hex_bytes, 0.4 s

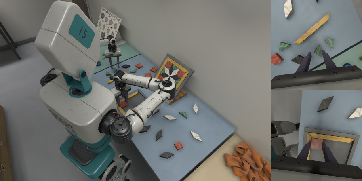R -111 889 687, 0 100 0, 82 0 57, 48. L -201 881 1093, 0 100 0, -98 0 -18, 48. Camera 927, -2 74 67, 100 2 0

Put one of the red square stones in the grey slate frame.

80380080A8008007E48167FC81487480080081C9F0
